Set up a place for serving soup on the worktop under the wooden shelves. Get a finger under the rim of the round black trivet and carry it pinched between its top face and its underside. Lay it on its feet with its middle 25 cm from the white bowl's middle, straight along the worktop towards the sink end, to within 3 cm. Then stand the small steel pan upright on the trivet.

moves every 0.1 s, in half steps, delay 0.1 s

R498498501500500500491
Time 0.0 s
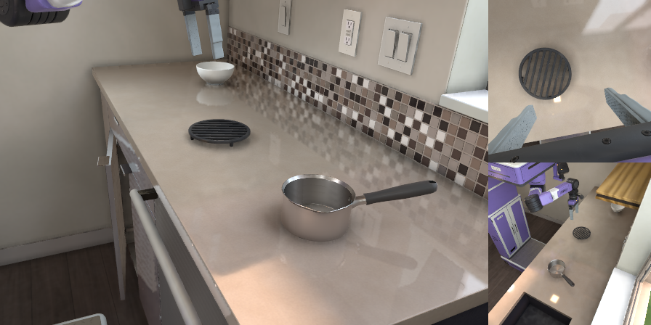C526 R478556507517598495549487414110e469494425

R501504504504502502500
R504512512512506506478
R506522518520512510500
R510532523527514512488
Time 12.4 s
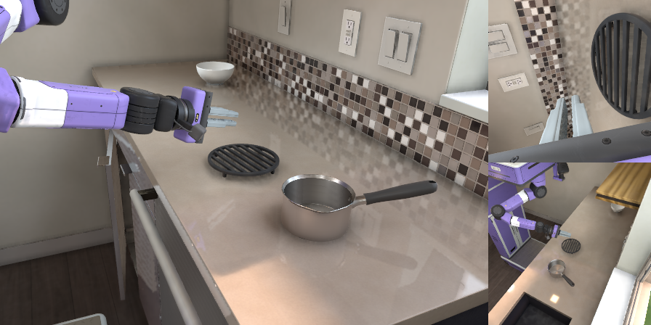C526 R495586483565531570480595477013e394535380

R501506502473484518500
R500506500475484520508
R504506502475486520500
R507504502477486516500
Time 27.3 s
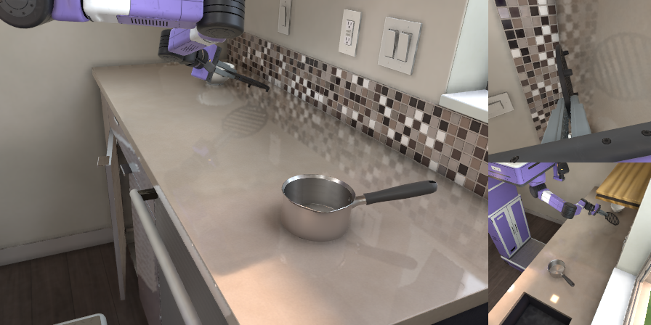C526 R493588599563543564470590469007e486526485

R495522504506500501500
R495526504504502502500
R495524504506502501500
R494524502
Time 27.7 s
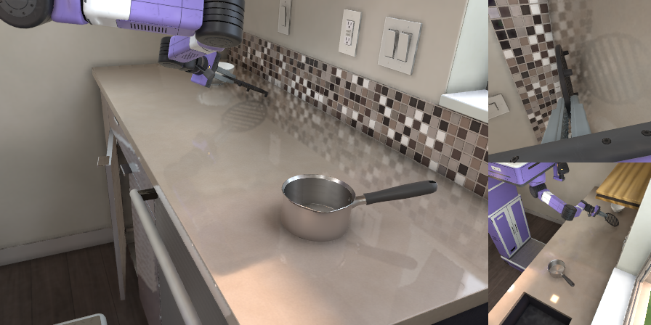C526 R492594600563542565468590472007e486532486

R497516500504500499500e498512501
R496514495500500503511e498504501
R495516496494500505500e500500503
R494522495492500506521e499500506
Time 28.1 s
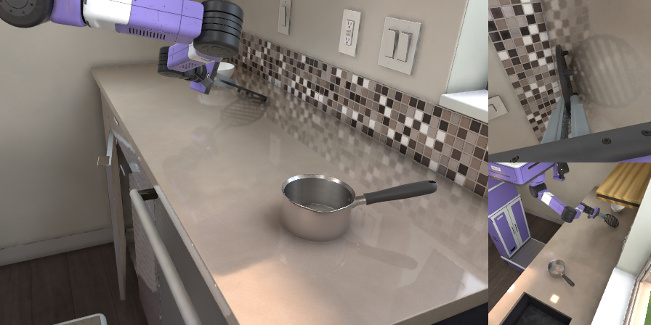C526 R492598600563540567468592476007e485537486

R495526496491500507500
R496522495491500507507
R495520496492500509500
R498516497492500509504
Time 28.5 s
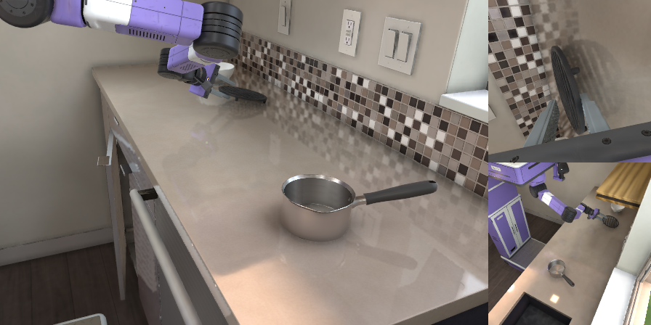C526 R491603599561546564464589471036e485537487

R499510498492500509500
R497506500493500511500
R496502498488500514500
R494502495483500521500e505454509
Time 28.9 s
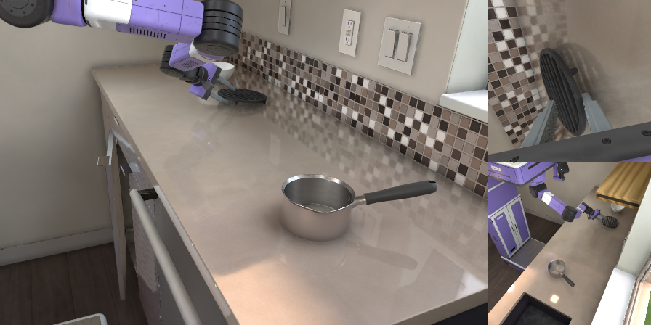C526 R490607599558554561458584466040e485536487

R488500491483500521500e505448509
R485496487485500519500
R482490483488500514500
R482480483493500508500
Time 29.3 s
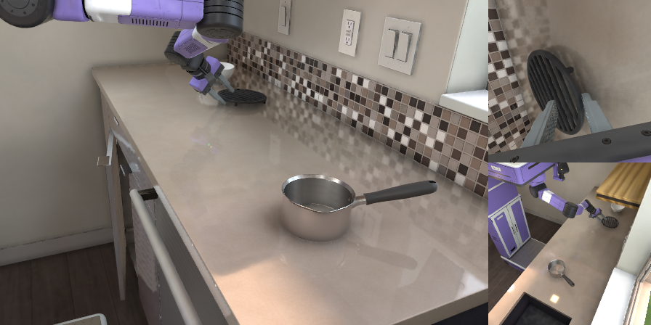C526 R488608598548569554446572456040e486526489

R486470488496500505500
R491466492496500505500
R495478494
hold
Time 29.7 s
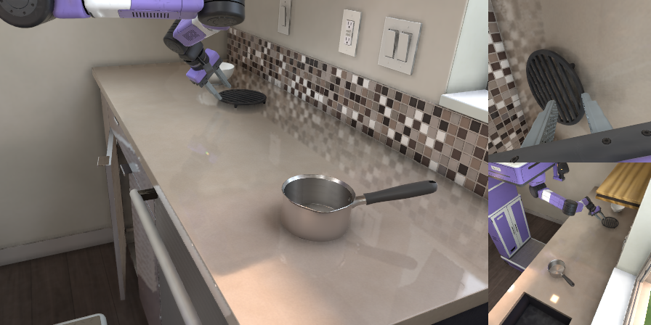C526 R485602595545574551442567454040e486520488

hold
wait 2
R498498501
hold
R498498501
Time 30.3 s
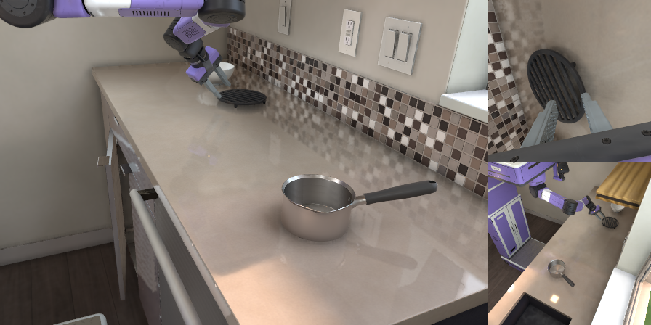C526 R485602595544574551442567453040e486519488

R497498500
hold
hold
R503486485497498500500
R508476468492498499500
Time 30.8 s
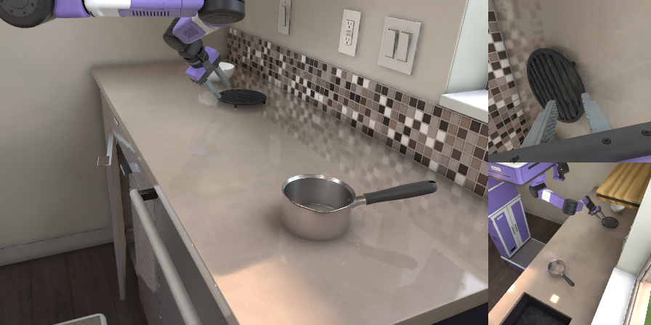C526 R485602595544574551442567453040e486519488

R517468441485498497500e500438470
R525466415479496496500e496422452
R528470400478496497500e492422441
R529478394478496497500e488432436
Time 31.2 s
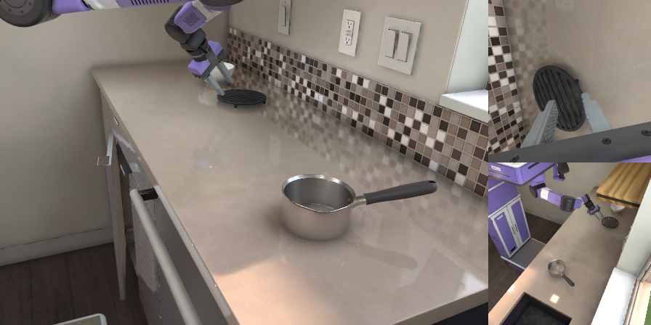C526 R488596583545578544445563445040e486507481

R529484391476496496500e487444434
R529490391476496496500e490472425
R529490391476496496500e487482421
R531490393478496497500e485492418
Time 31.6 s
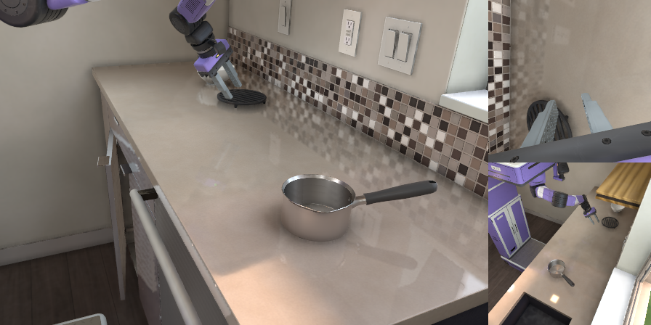C526 R495593559546583531448554433040e483496465

R531492393479496496500e480490419
R531494390479496496500e477500419
R529494391479496496500e474500424
R531494393479498496500e472506425
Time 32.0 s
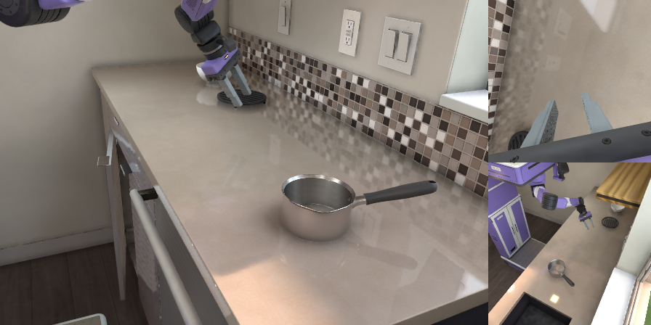C526 R502591535548586519452543423040e479494447

R531492393479498496500e468502426
R531492393479496496500e464506424
R531490393479496496500e461496434
R531492393479496496500e459498433
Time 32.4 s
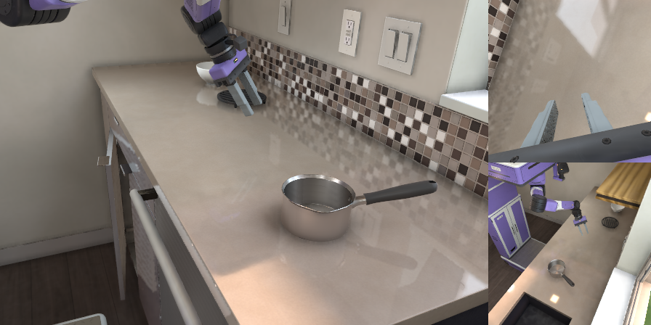C526 R509590511550586507456532416040e472495429

R531490393479498496500e457502435
R531490393482498496503e454498444
R531490393482498496500e452506441
R531490393482498496500e451508444
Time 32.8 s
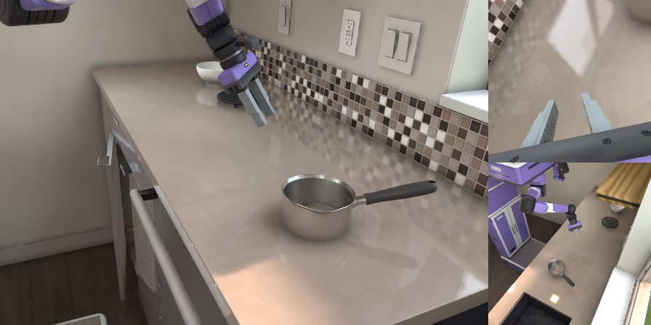C526 R515589490552586496458521412040e462495415

R532492394484496495500e453492458
R532492394484496495500e453486463
R532492394485498497500e452514454
R533494396486498498500e454520457
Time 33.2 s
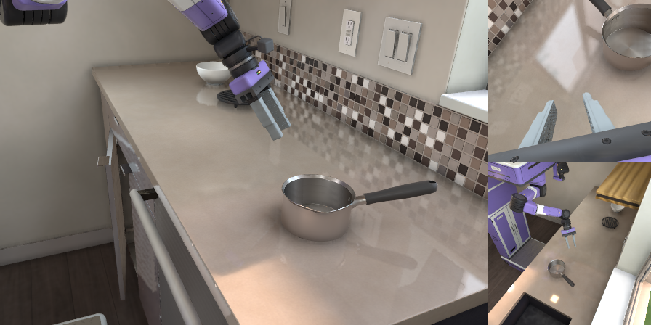C526 R523587463554583486461509408043e451494404

R534500397488498497500e461508469
R533502406490498497500e470500480
R526502429493500498500e480502488
R517504457496500498500e489502493
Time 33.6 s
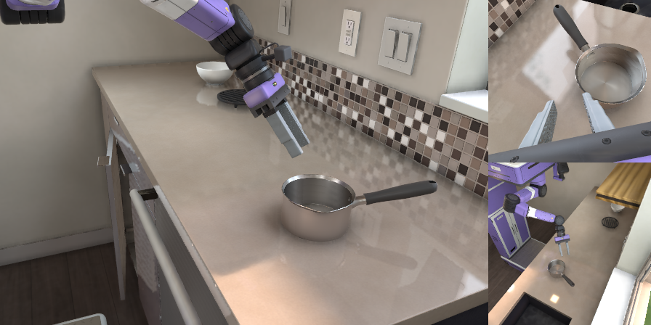C526 R531587440556580479463501407043e442496397

R508500481e495502496
hold
R498498501
hold
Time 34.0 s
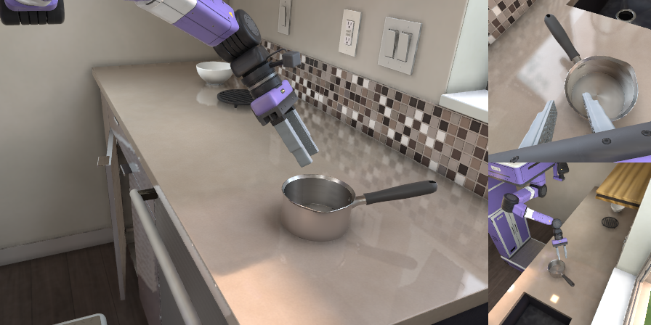C526 R533588434556580478463500407043e440497396

hold
hold
R498496504
R498496507
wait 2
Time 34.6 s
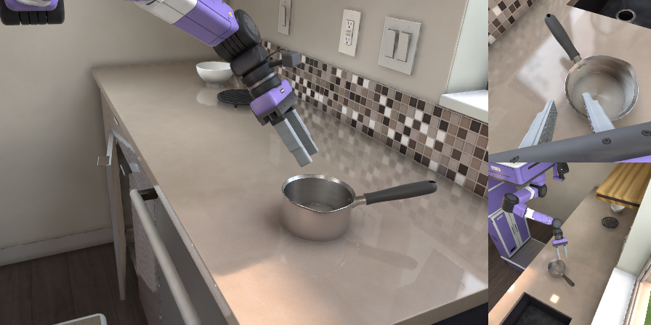C526 R533588435556580478463500407043e440497396

hold
R508510497
R517524492
R525538490
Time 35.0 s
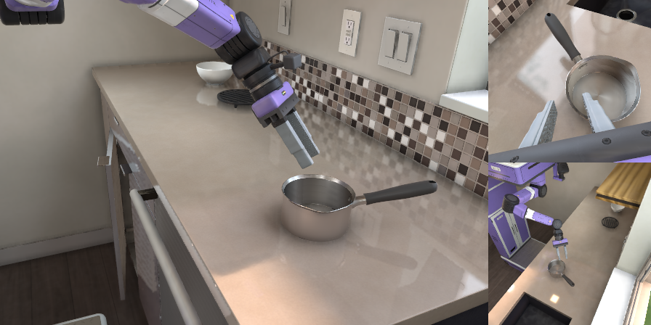C526 R534590434556580478463500407043e441498396

R535550486
R537556486
R536554487
R524534492
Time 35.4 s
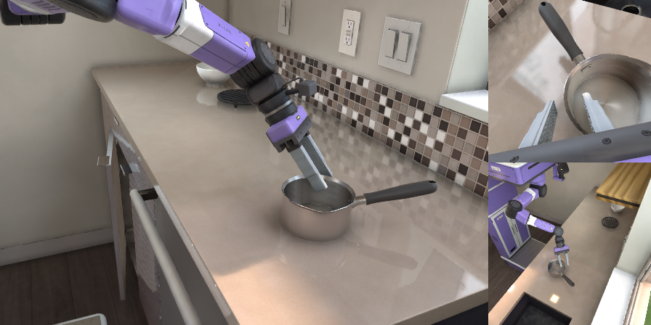C526 R541600432556580478463500407043e446507397

R509512495
R500500500
hold
hold
R498496501500500500460
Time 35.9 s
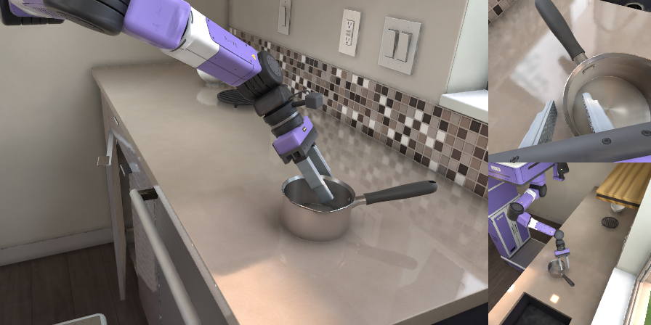C526 R545605430556580478463500407043e448511398

R500496500500500500460
R500496500500500500460
R498496501500500500467
hold
hold
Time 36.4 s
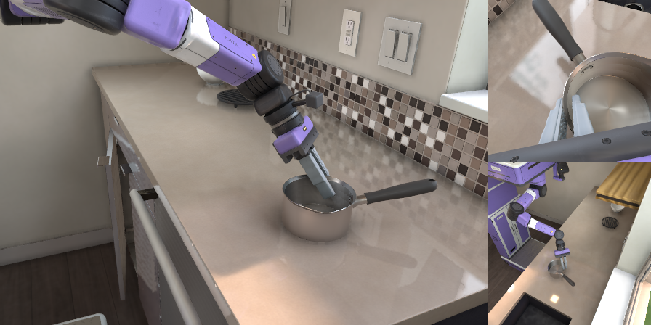C526 R545605430556580477463500407011e448511398

hold
hold
R498486504502496499500
R497470510500492497500
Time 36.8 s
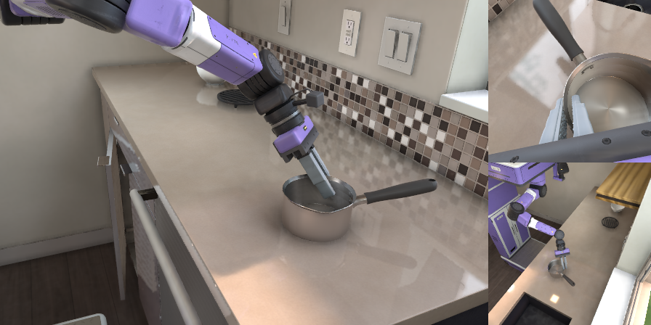C526 R545605430556580477463499407011e448511398

R496446521500484497500
R494430535500476497500
R483434559497474500500
R476456590497476500500
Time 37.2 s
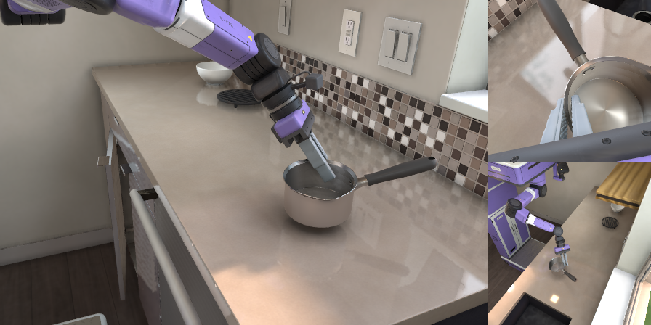C526 R544595434559579484475499403009e445503397

R473478602496480498500e524484522
R472490605496482498500e534494527
R471496606497484500500e539502531
R470498605499484498500e540508532
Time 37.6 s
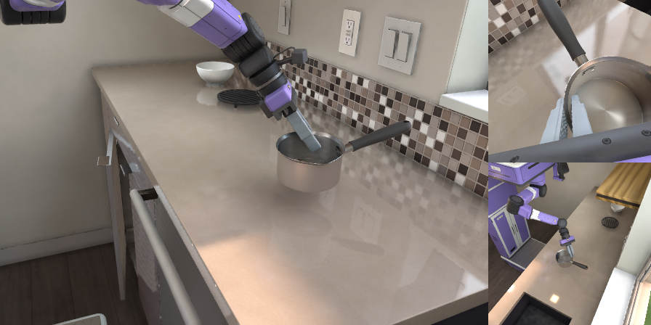C526 R538590456561579492491497400009e449498402

R470496605499484498500e543506540
R470496605497486500500e547506544
R471496603497484500500e548508549
R471496603499484498500e549506556
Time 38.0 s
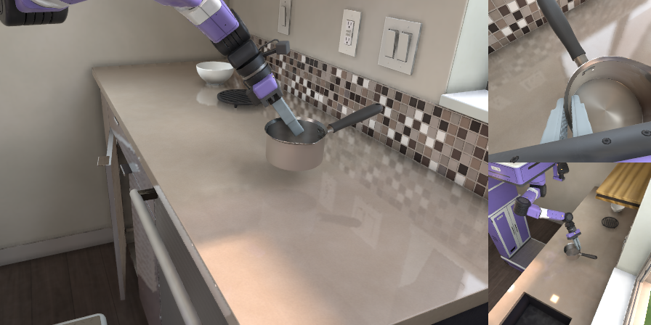C526 R532590479562579498502497400009e459500410

R470496605499484498500
R468498606497484500500
R470496605497484500500
R470496605497484500500
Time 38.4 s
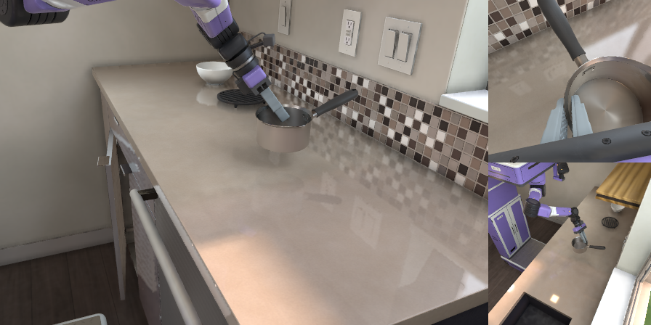C526 R526591502562579505514495401009e469502423

R470496605499484498500
R471496603498484497500
R471496603498486497500
R470496605499486498500
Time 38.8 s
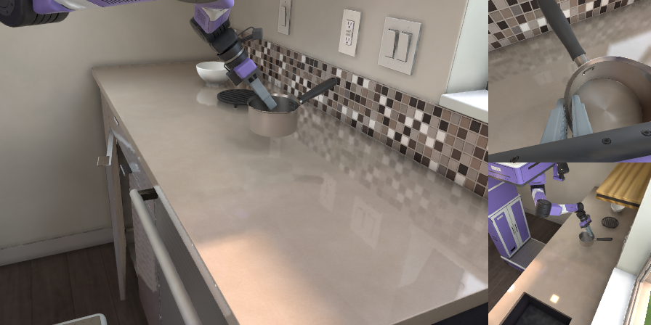C526 R520591525561578511526494404009e479504439

R468496603499484498500
R468496603499484498500e520504588
R468496603497484500500e516500589
R470496602497484500500e511508590
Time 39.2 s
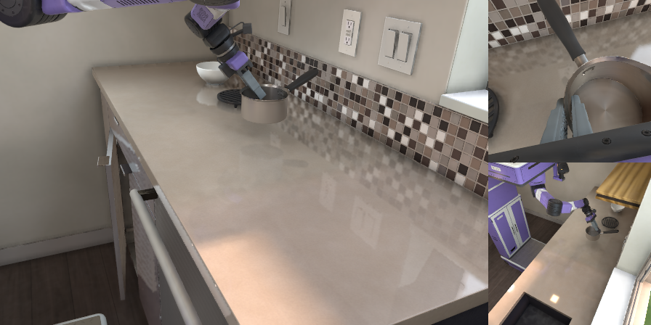C526 R513591549559578518537493407009e485507458

R470496602499484498500e506508589
R470494602499484498500
R468494603498484497500
R470494605498486497500
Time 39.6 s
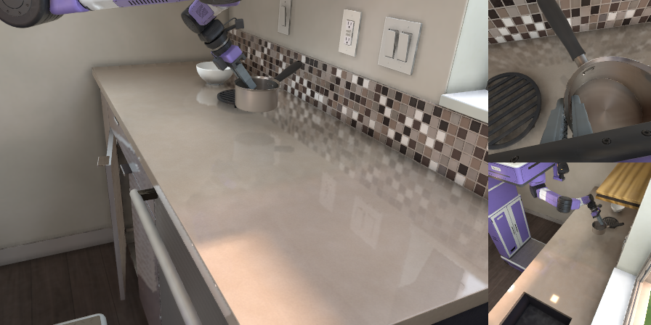C526 R507591572557579524548492412009e486508478

R468496603499486498500
R470496602499484498500e485512582
R470498602500484497500e481510580
R469500600500484497500e477508578
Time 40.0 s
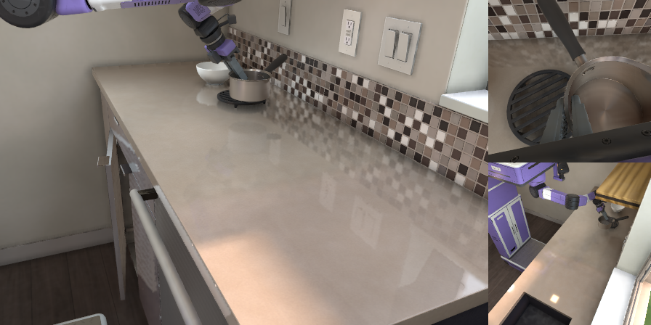C526 R501591595554579529557490419009e484512497

R470506592499482498500e477514568
R476512580499482498500e479518557
R483510556499488498500e482514545
R489506531499492498500e490510523
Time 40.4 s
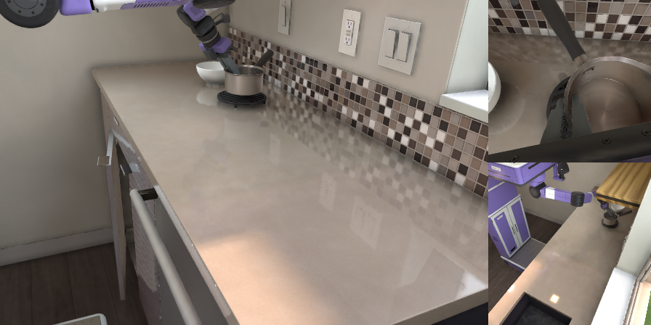C526 R494594616550579535568490427009e479515513

R494500512e496504508
Re498498504
R500494497500500497500
hold
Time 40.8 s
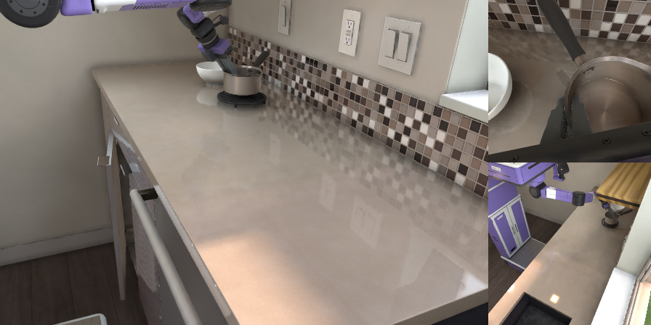C526 R493596621549580536570490429009e478517516

hold
hold
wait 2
R501494494
R501494492
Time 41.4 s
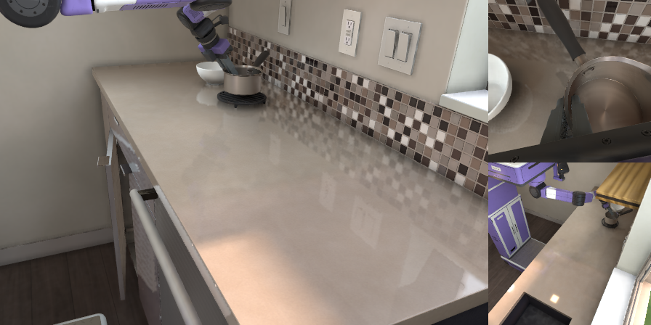C526 R493595621549579537570489430009e478516516

hold
hold
hold
R499500498
R499508498
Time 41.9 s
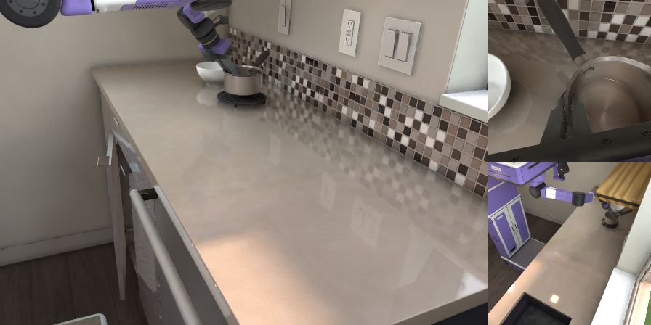C526 R493595620549579537570489430009e478516515

R499514498
R499516498
R499514498
R499510498
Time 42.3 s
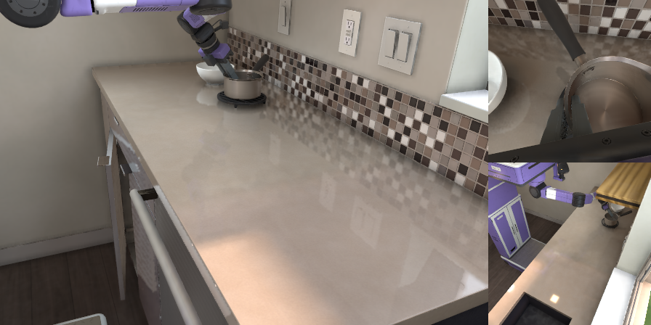C526 R493600620549579537570489430009e478519516

R498504497
hold
hold
R500504497503502500529
hold
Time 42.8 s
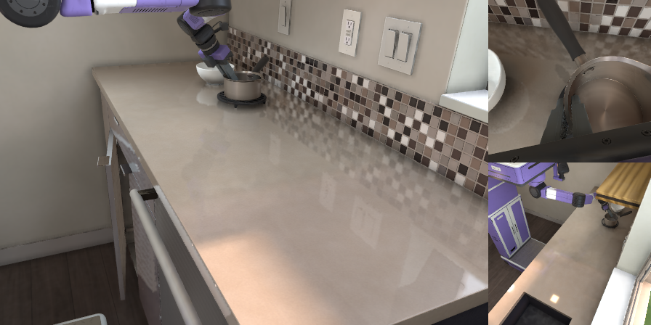C526 R493600620549579536570489430009e478519517

hold
R499498498
hold
hold
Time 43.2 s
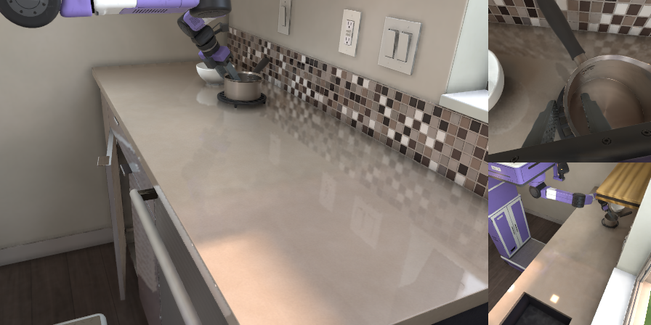C526 R494601620549579536570489429038e478520516

R496492495
R491482492
R483466488500500500503
R474448480
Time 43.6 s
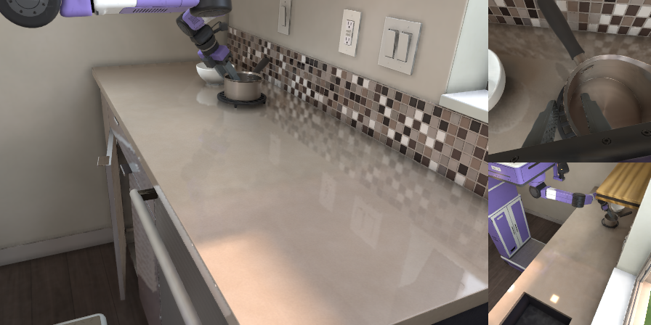C526 R493600620549579537570490429038e478519516

R466434473500500500509e505450481
R465424471
R466424473498500501509
R470426478
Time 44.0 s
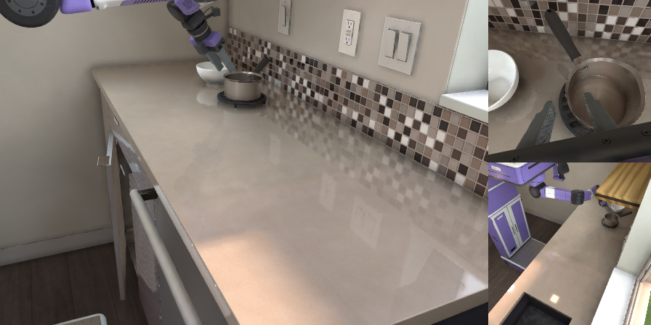C526 R486587615549579537570490429047e479510512

R477438483500500500504
R485458487
R491476492
hold
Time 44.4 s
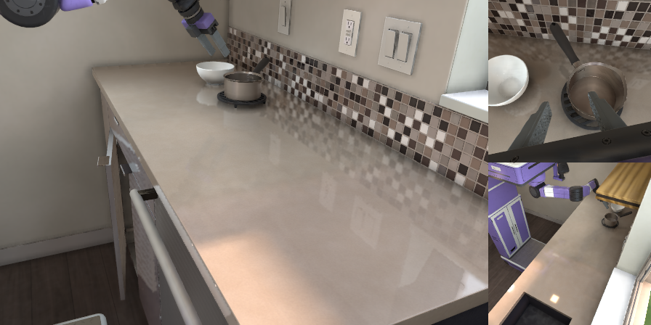C526 R481574611549579537570490429060e479502508

hold
hold
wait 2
R498498501
hold
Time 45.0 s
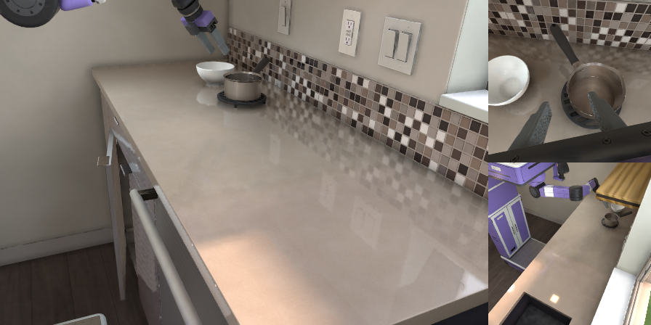C526 R481573610549579537570490429060e479501508

hold
R499496498
hold
hold
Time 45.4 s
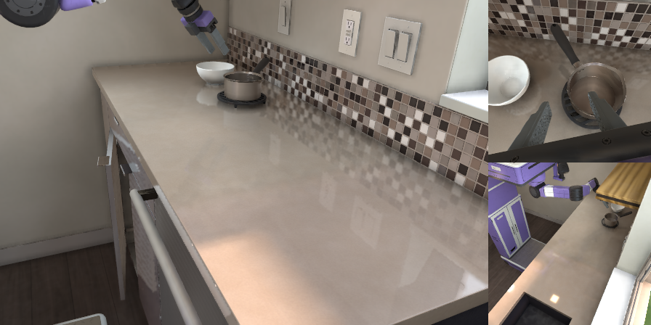C526 R481573611549579537570490429060e479501509

hold
hold
hold
hold
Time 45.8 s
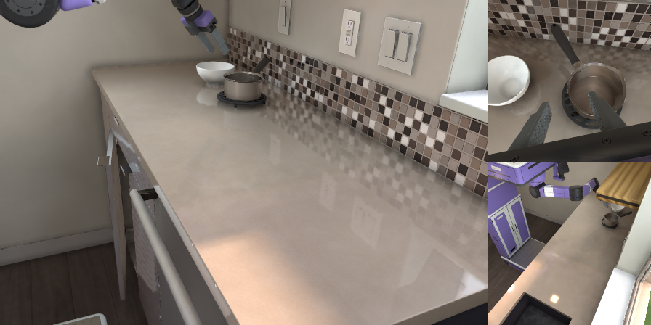C526 R480573611549579537570490429060e479501509

done
